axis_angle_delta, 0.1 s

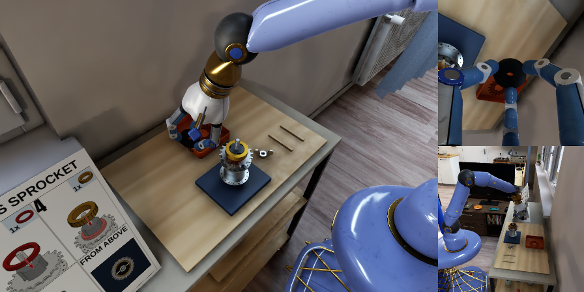R 576 131 177, 34 9 -94, 93 -22 31, 37, tips 0 -26 147, 22 13 147, -24 13 146. Camera 311 477 635, 32 -58 -75, -86 -51 2

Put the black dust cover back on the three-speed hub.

position: -3.5 -1.9 2.5; rotation: -0.37 0.34 0.86 13.3; gripper: 2.2; thumb: 0.0 1.0 -0.4; index: -1.2 -0.7 -0.5; middle: 1.0 -0.7 -0.4
